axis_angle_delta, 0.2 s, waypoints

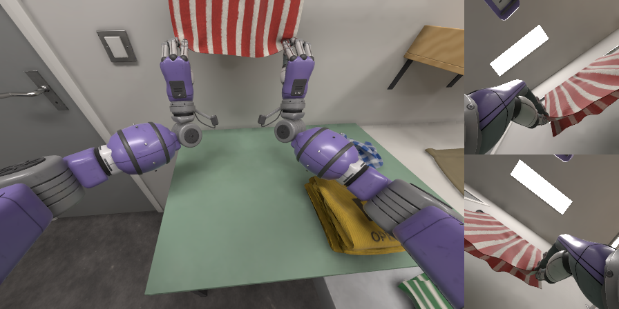R 679 -148 1163, 87 6 48, -48 -4 88, 0, tips 14 43 124, 22 49 125, 6 49 126, -12 47 122. L 656 123 1169, 87 7 48, 48 4 -88, 0, tips 13 -44 124, 21 -50 125, 3 -47 125, -12 -47 122. Base. Head 0 45. Camera 186 0 1250, 71 0 -71, 0 -100 0

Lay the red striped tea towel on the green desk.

right position: -3.2 -0.4 1.9; rotation: -0.09 0.99 0.13 5.9; thumb: 0.5 3.5 -1.9; index: -0.3 -2.1 -1.0; middle: -0.1 -1.2 -0.7; ring: 0.0 0.0 0.0
left position: -3.1 0.1 1.7; rotation: -0.03 1.00 -0.04 6.3; thumb: 0.6 -3.5 -1.9; index: -0.3 2.1 -1.1; middle: 0.3 1.1 -0.6; ring: 0.0 -0.1 0.0
base: 0.0 0.0 0.0
